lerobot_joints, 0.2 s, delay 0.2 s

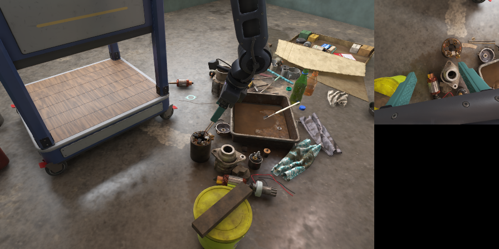R joints 95 90 18 84 -50 37 13, 211 -655 330, -16 32 -93, 84 54 4, 80. Camera -268 -1062 809, 49 57 -66, 76 -65 0
{"j1.pos": 95.1, "j2.pos": 90.1, "j3.pos": 17.8, "j4.pos": 84.1, "j5.pos": -50.0, "j6.pos": 37.4, "j7.pos": 13.2, "grip.pos": 73}

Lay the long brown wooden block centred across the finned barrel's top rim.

{"j1.pos": 95.3, "j2.pos": 96.0, "j3.pos": 16.8, "j4.pos": 69.4, "j5.pos": -58.6, "j6.pos": 45.1, "j7.pos": -10.3, "grip.pos": 73}
